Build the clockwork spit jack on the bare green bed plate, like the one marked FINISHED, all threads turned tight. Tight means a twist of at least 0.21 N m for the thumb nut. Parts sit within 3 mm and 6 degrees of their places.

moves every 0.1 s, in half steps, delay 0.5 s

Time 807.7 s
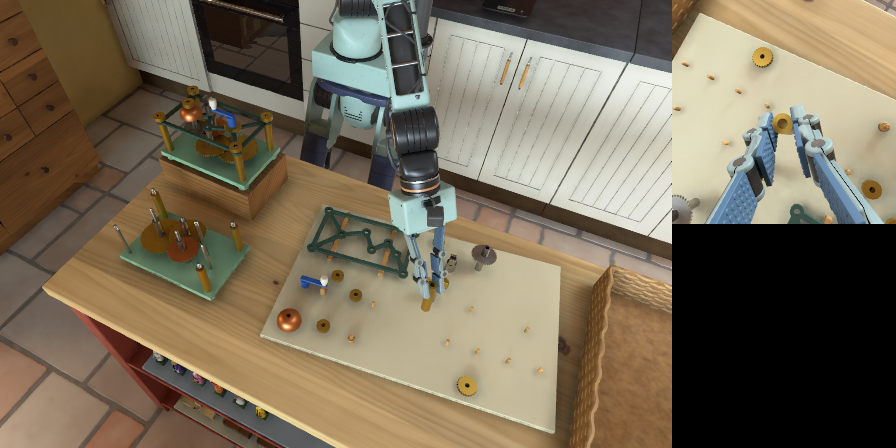C550 R540675363516588455406501467017e519573475

R384484532500524500500
R384484532500526500500
R384484532502526502500
R386488532502524502500
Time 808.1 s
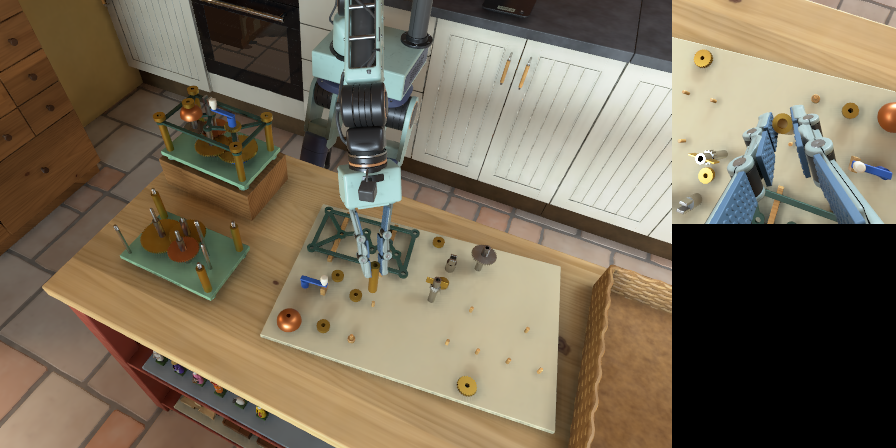C550 R517671369509588454401501483017e514567480

R386488532500524500500
R384488532500526500500
R386488532500526500500
R384490532500526502500
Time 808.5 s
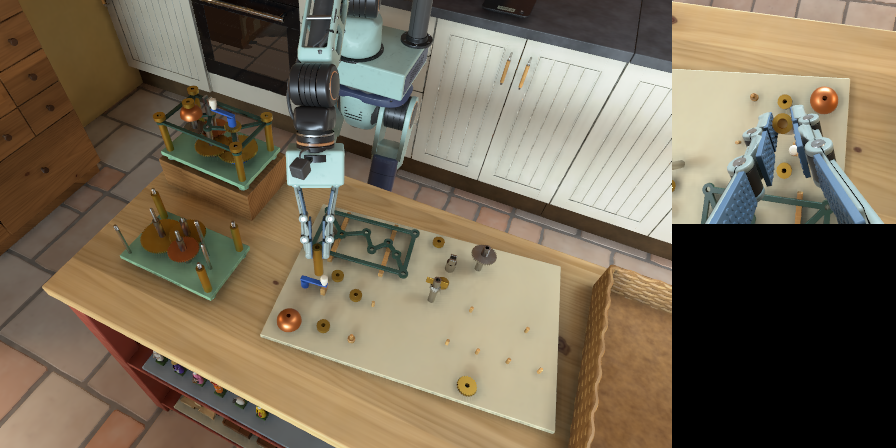C550 R488667377499588453400501505017e506562486

R384492532500524502500
R384494532500524500500e474512495
R384494530500526500500
R386494532500526502500
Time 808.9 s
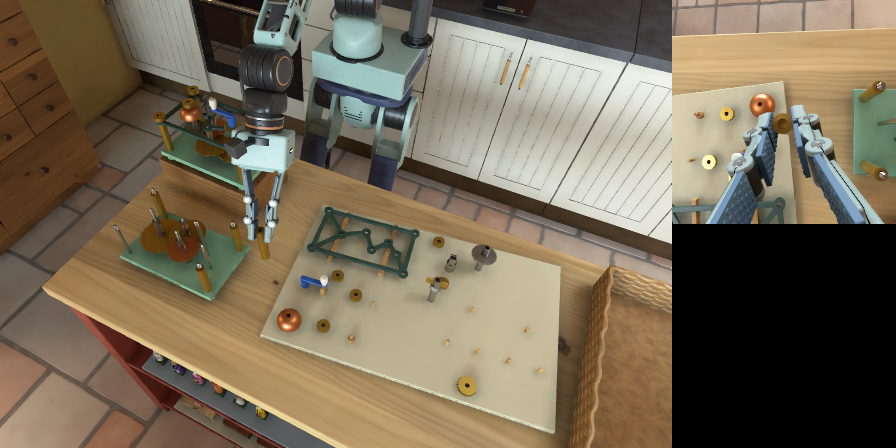C550 R463664385490588454403501524017e499561489

R384496534500526502500
R382498533500526502500
R382502531500526502500
R388506530500524500500
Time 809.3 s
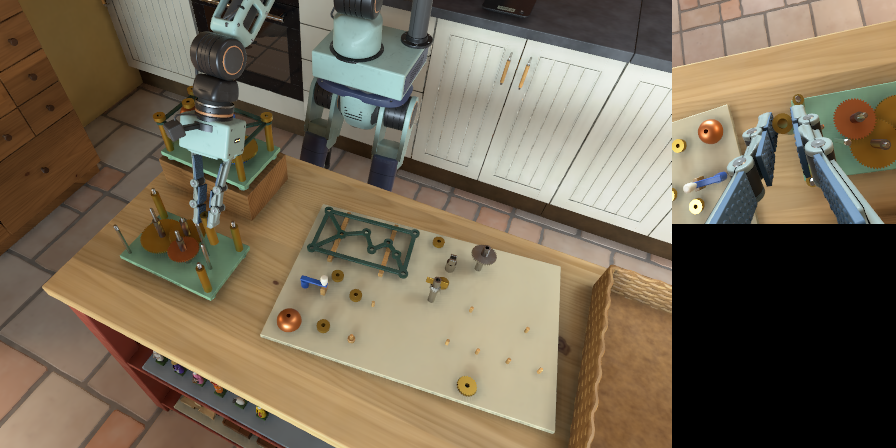C550 R437662392482589457409501542017e493563489

R394514531500522500500
R407520526500520502500
R440520516498514502500
R475516507498506502500
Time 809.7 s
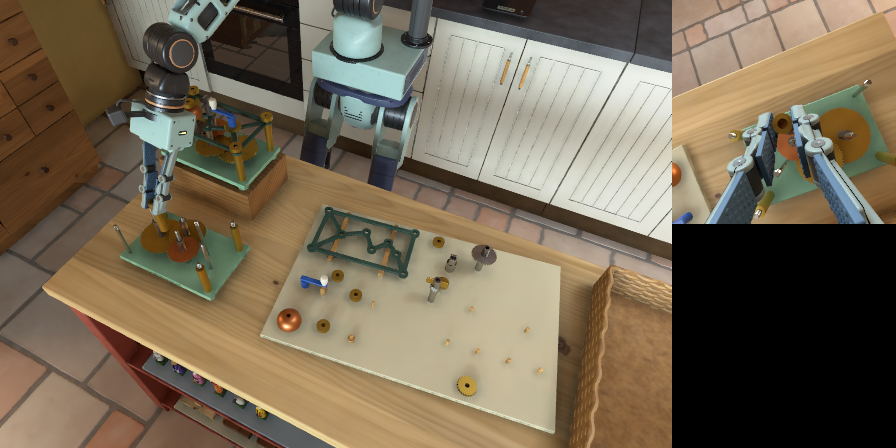C550 R411662399473589462419500559017e484569487

R496508502500502502500
hold
hold
hold
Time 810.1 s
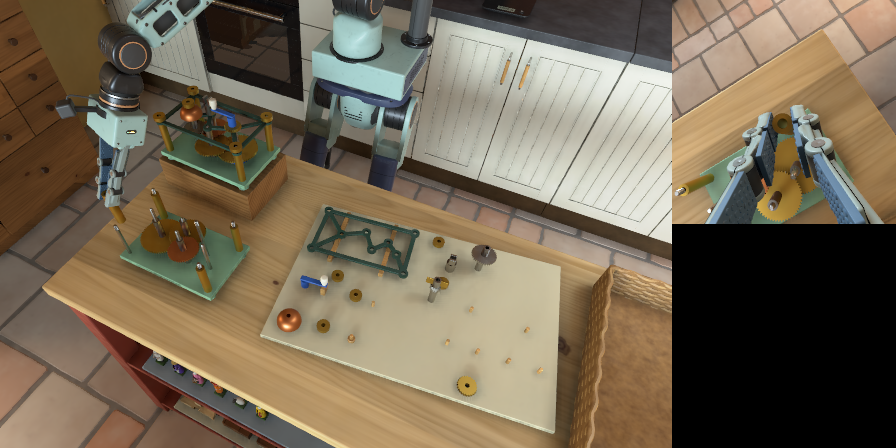C550 R389666406468589468430500571017e475578484

R500504500
R500510500500500502500
R500514500502500502500
R502514500
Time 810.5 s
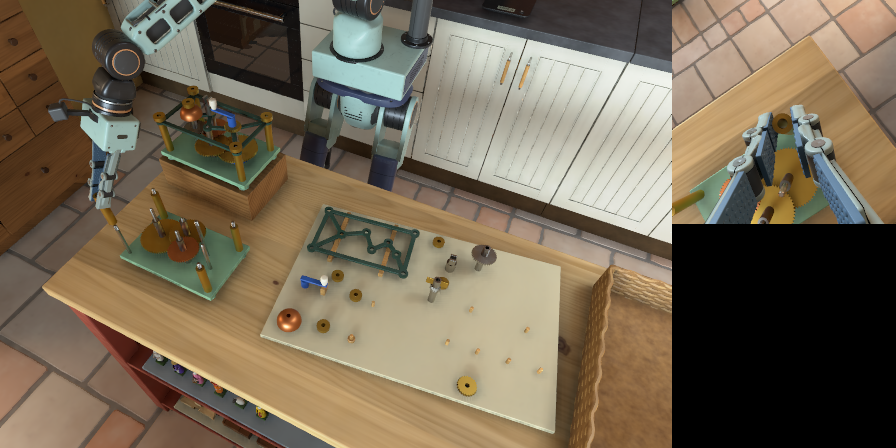C550 R388667406467589468431500572017e475579484

R502512500
R500510500
hold
hold
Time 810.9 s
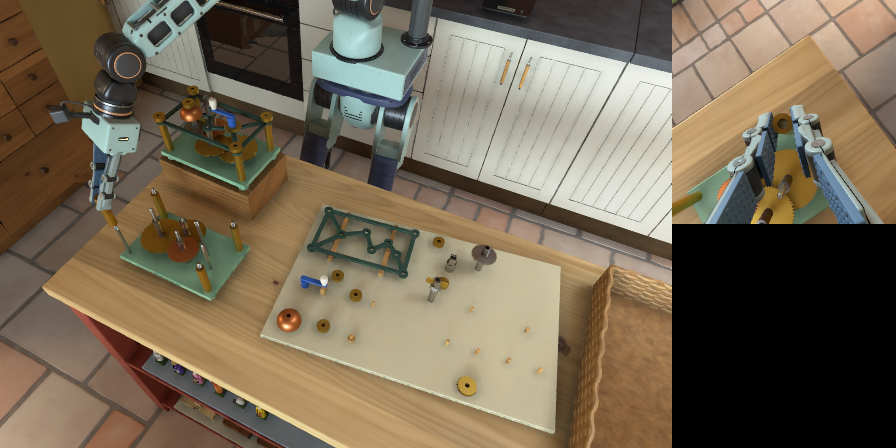C550 R388669406466588468431499572017e475579483

hold
R500520500
R500544500
R500562498
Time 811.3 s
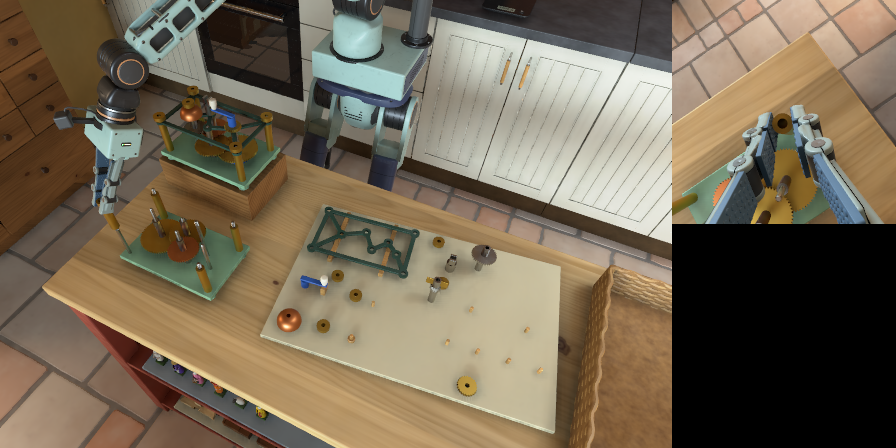C550 R388672406466588468431499572017e475580483

R500568500
R500574500
R500570500
R500546500
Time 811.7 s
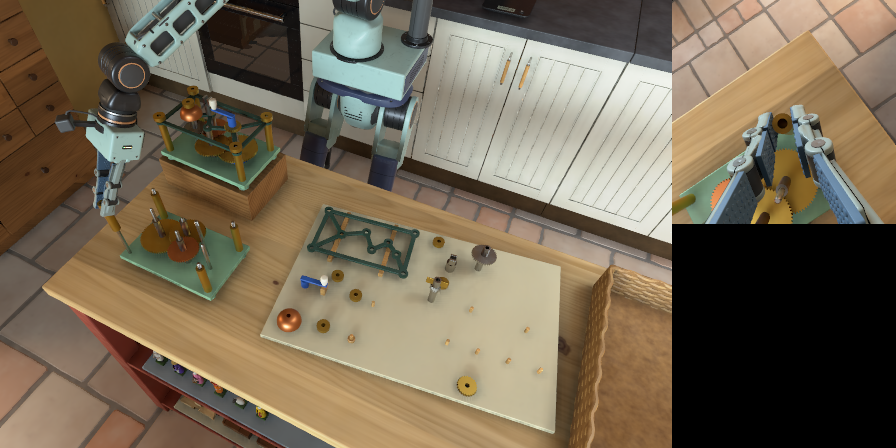C550 R388677406466589468431499572017e474582482

R500524500
hold
hold
R500502500
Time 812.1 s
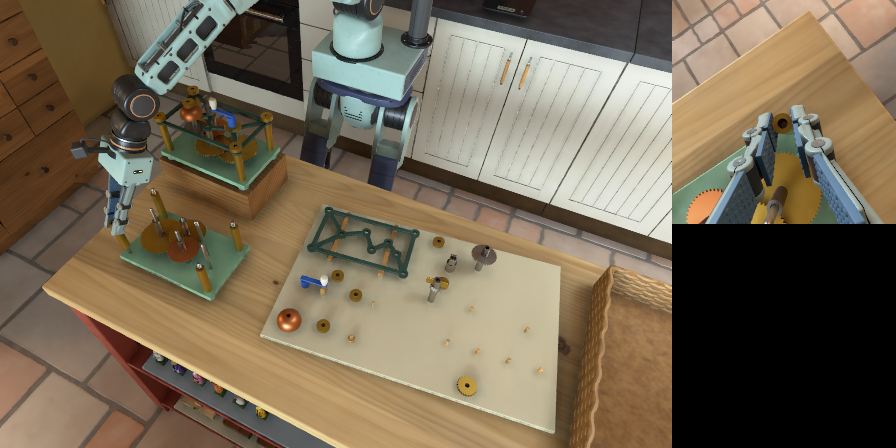C550 R388690406466588469431499572017e472587480

hold
R500502500500500500510
hold
hold
hold
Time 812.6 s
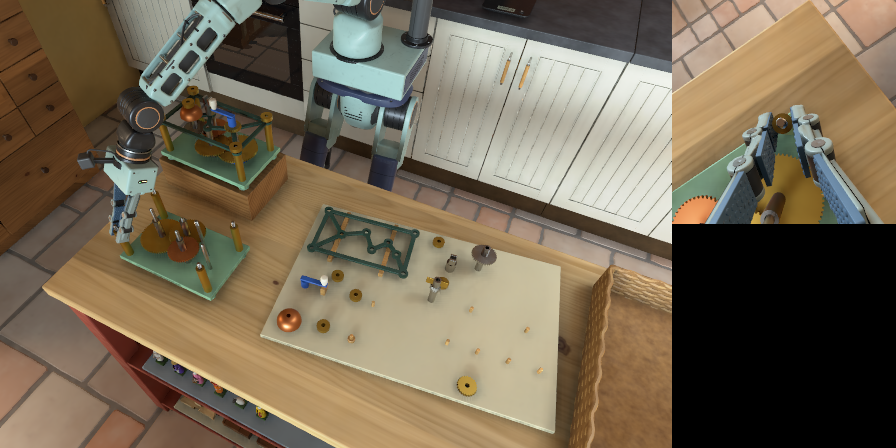C550 R388695406466588468431499572017e471590479

R500496500
R500474500
R502448500
R510428501502498500500
R526424501502496500503
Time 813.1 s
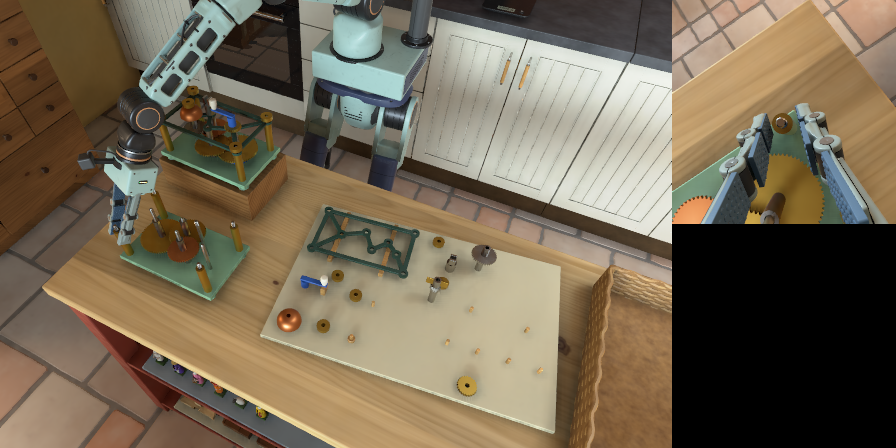C550 R388695406466588468431499572028e471590479

R563436497506490499500
R599450495508484499500
R617466495510482499500
R625478498512482499500
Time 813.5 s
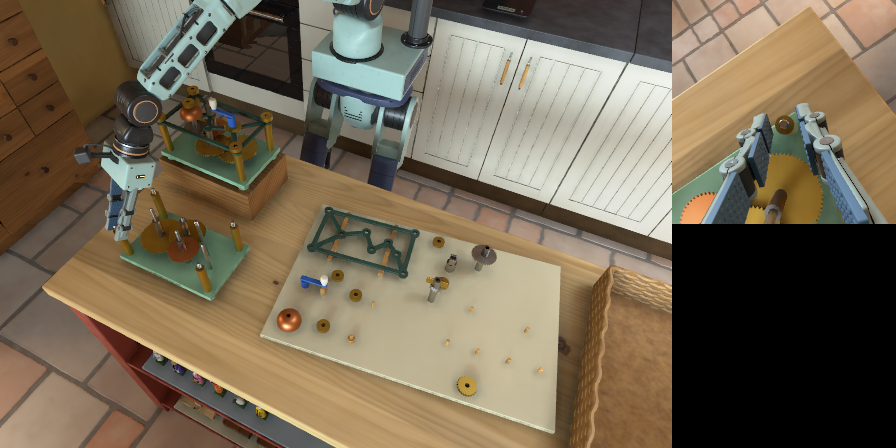C550 R388689406465588468431499572027e472587480

R623486497512482497500
R627490494512480497500
R625494496510478497500e563472509
R627498496510478497500e559476509
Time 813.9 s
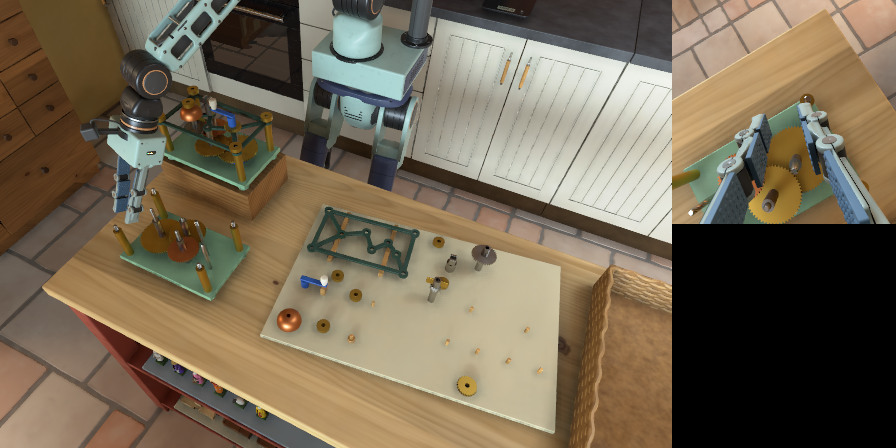C550 R404674405469590469424496565030e485572484

R627498496510480497500
R629500494510480497500
R629502496510478497500
R627504496510478497500
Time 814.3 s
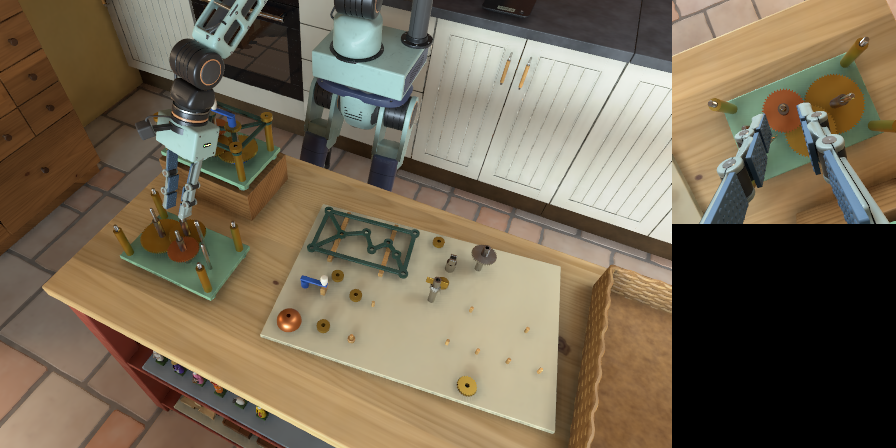C550 R432671404474592472415492553030e499563486

R625504496508480497500
R625506496508480497500
R625506496509480495500
R627508496509478495500
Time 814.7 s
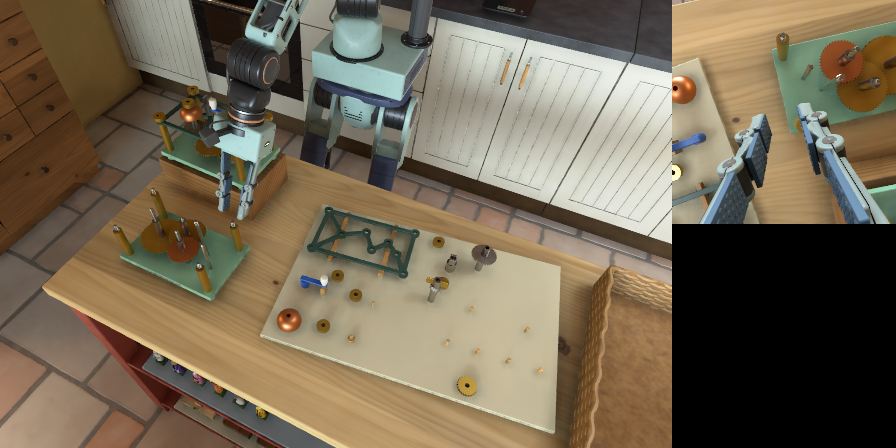C550 R457670403478594474409490540030e509560488

R627510496506478497500
R627510496506478497500
R625510496507478495500
R627512496507478495500
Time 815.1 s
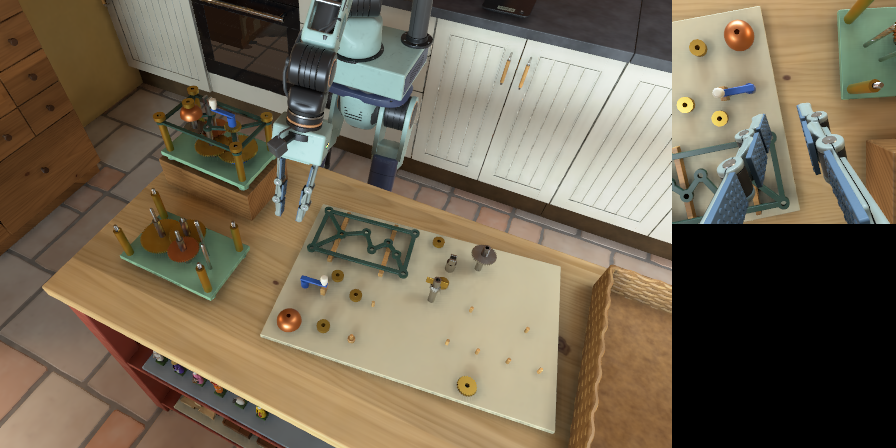C550 R488671402485596478403490522030e520558490

R625516496506478497500
R625516494504478496500
R625518496505478494500
R627518496505478494500e544528483
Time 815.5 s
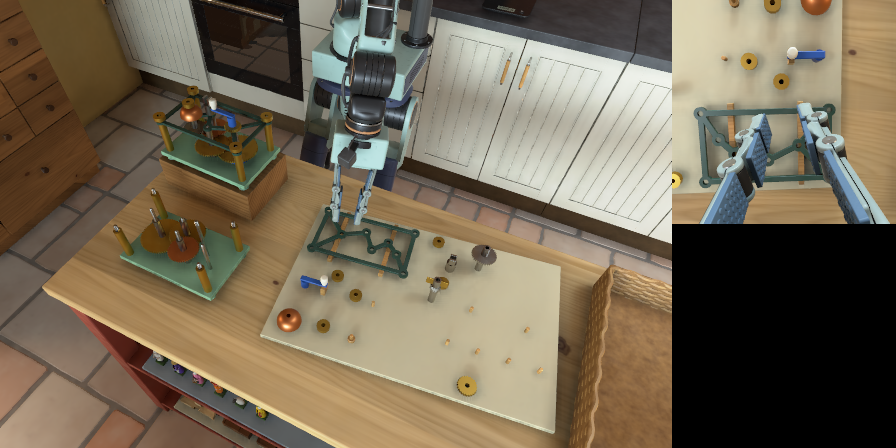C550 R516673401491598481400491505030e528559489

R625522496505480494500e546534481
R625528496503480494500
R617534497503480494500
R601536497503482494500
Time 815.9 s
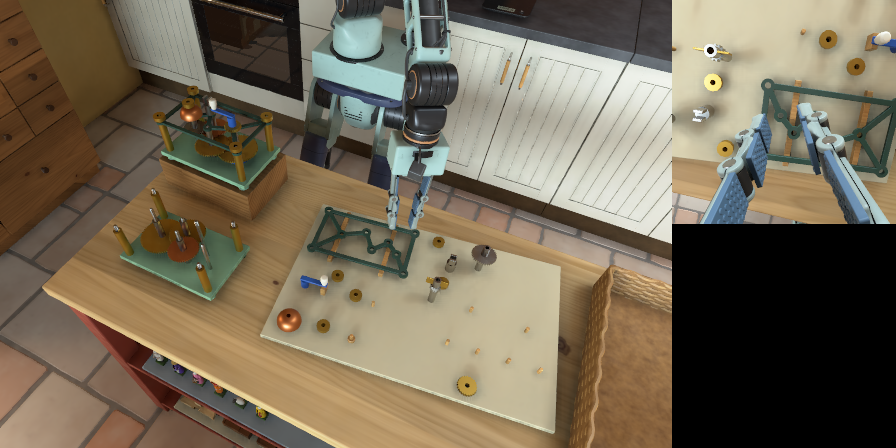C550 R541676400495599484401494490030e534562487

R569532497500488496500
R532524498500494498500
R508510499
R500504500
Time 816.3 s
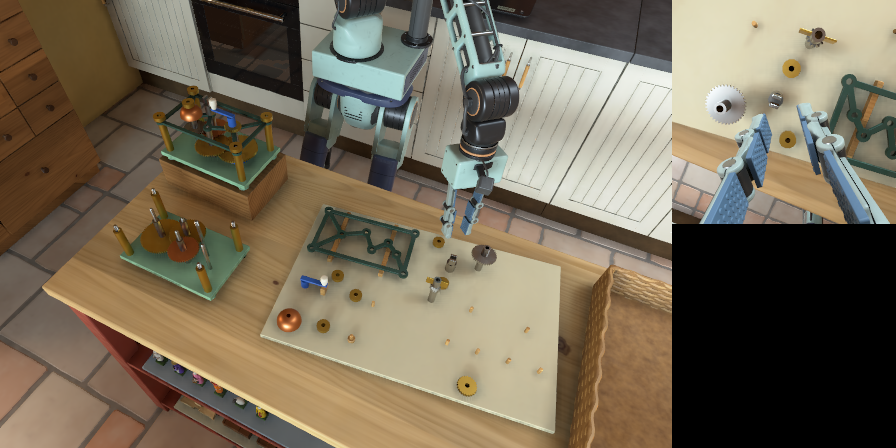C550 R572682398502599488404498472030e547573481

R498500500498500498500
hold
hold
R500516498
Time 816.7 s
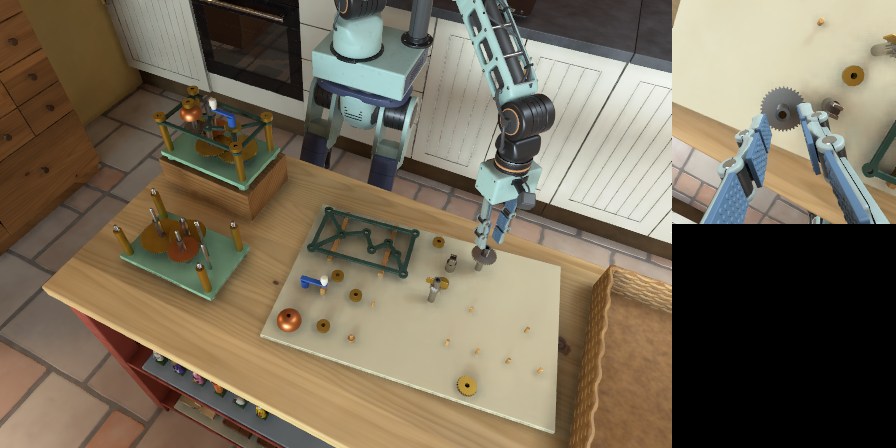C550 R584688398504599489406500465030e550578478

R500530496500500502500
R500538496
R502536498
R500524502
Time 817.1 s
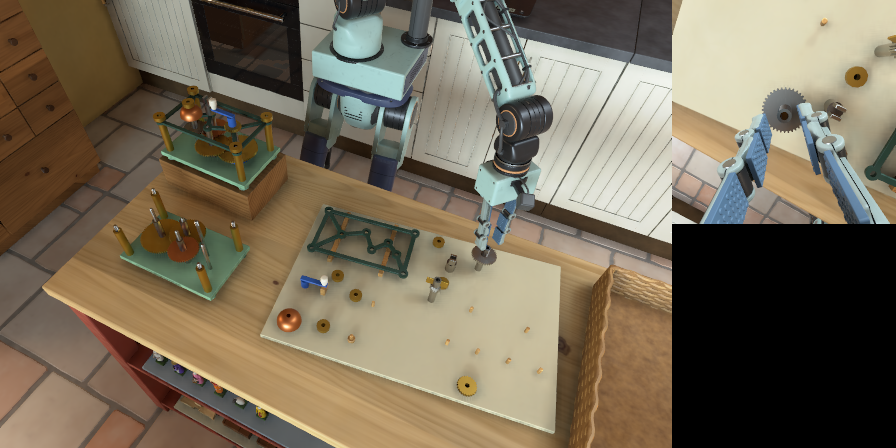C550 R584689398505599489406501465030e550578478

hold
R500500500
R500500500500500500470
R500500500
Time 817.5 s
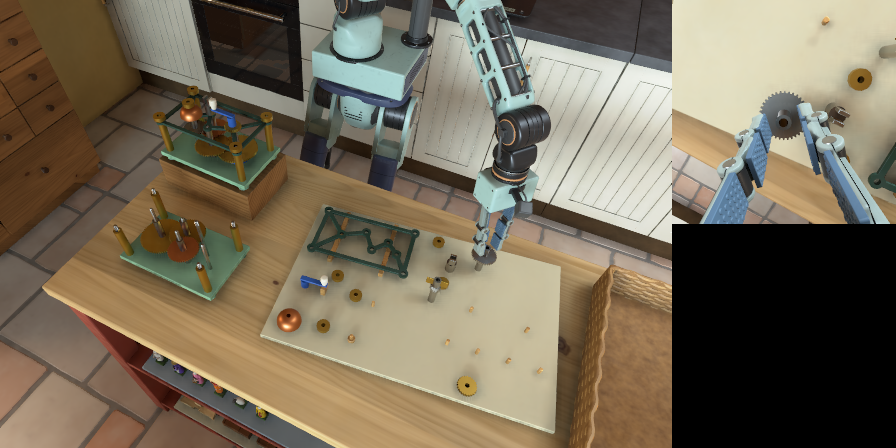C550 R584695397504599489406500465031e551582476

hold
hold
hold
hold
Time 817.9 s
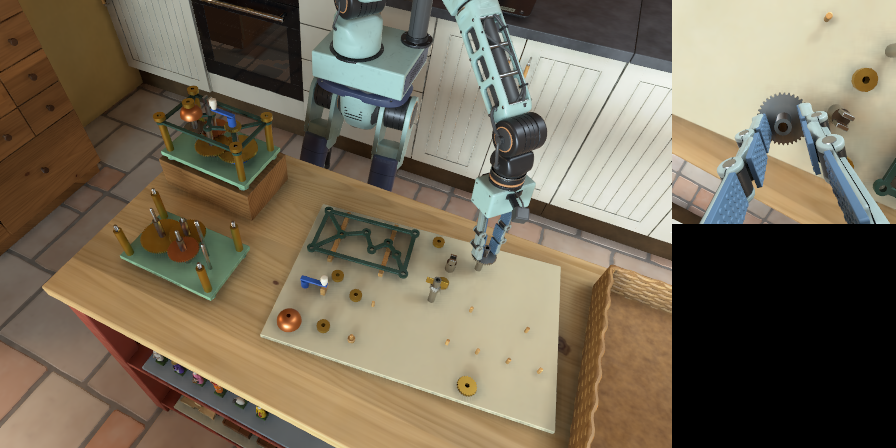C550 R584697398504599489406500465030e551582475

hold
hold
R500474500
R496448500
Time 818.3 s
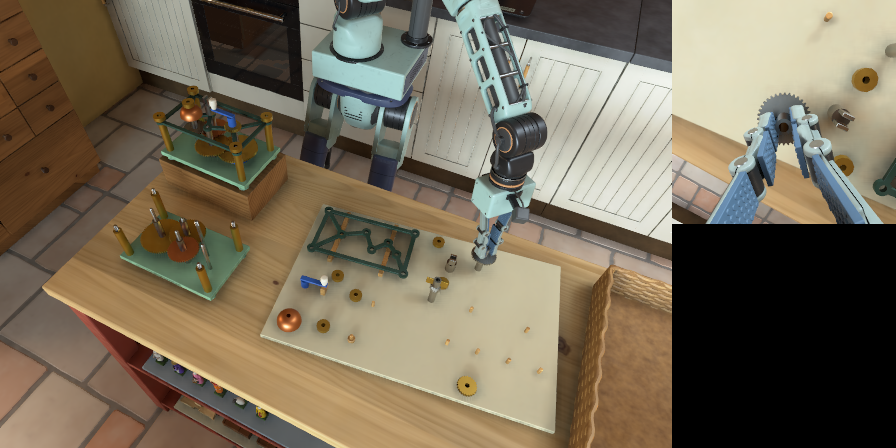C550 R584697398504599489406500465015e551582475

R478428502500504500500
R453422503500508500500
R423426504500512500500
R401438503502514498500
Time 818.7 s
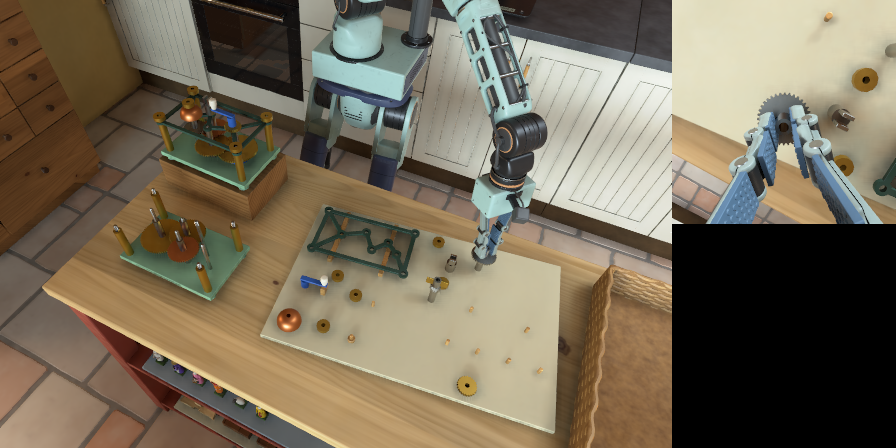C550 R584697398504599489406500465015e551582475

R387448504502516500500
R383456503502518500500
R381462505500518500500
R379466505500518502500
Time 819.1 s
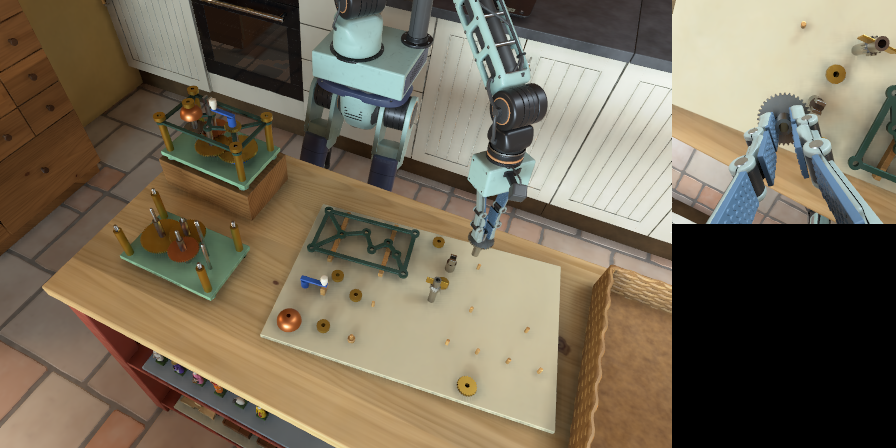C550 R575679398504599488405500470015e545571481

R381468503502518502500
R379470503502520500500
R377474505502520500500
R379476505500518502500e469492507
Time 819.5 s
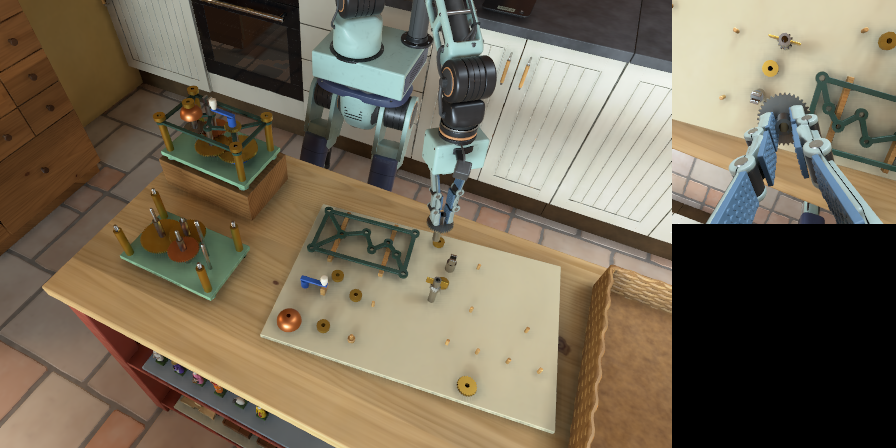C550 R552670399503599488402501481015e536564485

R379476503500518502500
R377478505500520500500
R375482504500520500500
R377484505500518502500
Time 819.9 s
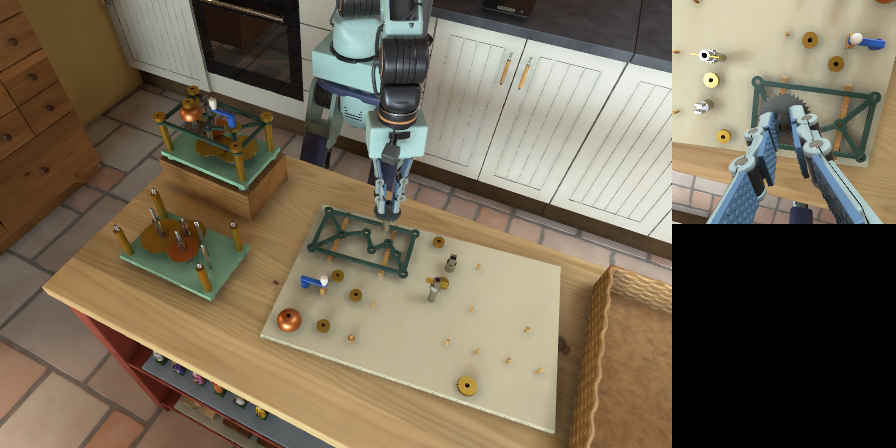C550 R522663400501599489400501498015e523558490

R375484504500520502500
R377486505500520500500
R377490503500518500500
R375494504500518502500
